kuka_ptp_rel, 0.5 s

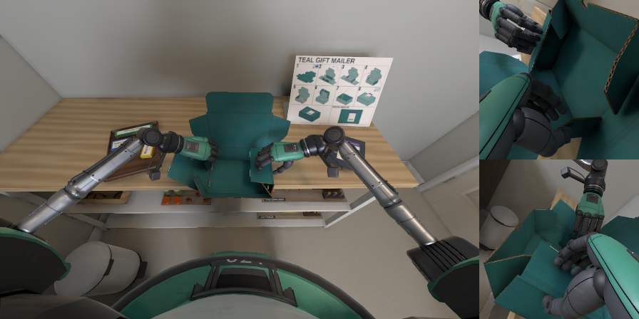R joints 21 36 -27 99 93 -73 -69, 408 -81 90, -1 36 -93, -3 93 36, 46, tips 15 17 124, 21 77 125, 4 78 125, -12 77 122, -27 80 109. L joints 22 48 -33 107 79 -55 -78, 461 142 76, 43 -9 -90, 9 99 -6, 18, tips 16 -29 123, 20 -63 125, 4 -61 124, -12 -61 121, -28 -63 110. Torso joints 314. Base. Head 2 50. Camera 101 4 561, 60 3 -80, 4 -100 0

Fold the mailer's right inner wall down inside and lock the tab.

R: PTP_REL {A1 0.10, A2 -0.06, A3 -0.01, A4 -0.23, A5 0.06, A6 -0.07, A7 -0.11}
R: GRIP(30.6)
R: SET_middle({middle_x 0.5, middle_y -1.1, middle_z 0.8})
L: PTP_REL {A1 -23.06, A2 19.53, A3 14.79, A4 19.70, A5 4.86, A6 11.89, A7 25.02}
L: GRIP(45.3)
L: SET_thumb({thumb_x -0.3, thumb_y 4.2, thumb_z 0.3})
L: SET_index({index_x 0.1, index_y -7.4, index_z -0.1})
L: SET_middle({middle_x 0.0, middle_y -8.9, middle_z 0.5})
L: SET_ring({ring_x -1.1, ring_y -11.8, ring_z 0.2})
L: SET_little({little_x 0.4, little_y -8.4, little_z 0.2})
